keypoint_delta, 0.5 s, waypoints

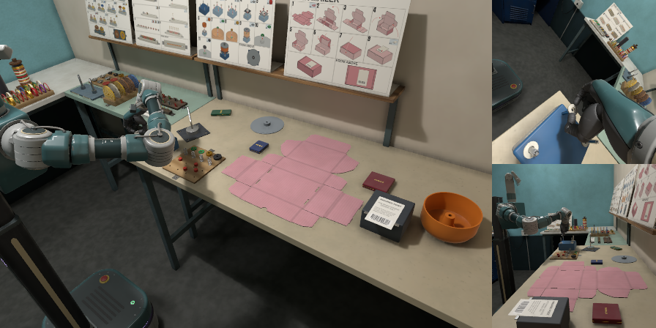R -519 731 1247, 0 100 0, -95 0 30, 9, tips 19 30 107, 18 62 108, 6 45 63, -10 43 55, -22 42 51. Base. Camera 834, -6 60 80, 100 9 0

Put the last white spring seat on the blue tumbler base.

R500518501492500502509500497t500506497i501492496m500500500r500500500l500500500 B500500500
